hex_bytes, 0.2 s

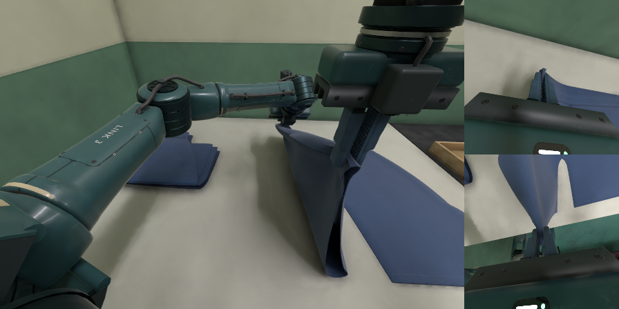R 145 151 196, 1 100 -1, 100 -1 -7, 10. L 168 300 601, 4 67 74, 100 1 -6, 5. Base. Head 26 37. Camera 1206, 0 60 80, 100 0 0

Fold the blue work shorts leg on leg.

800800800800800800F38800800800800800800F86800800800800800
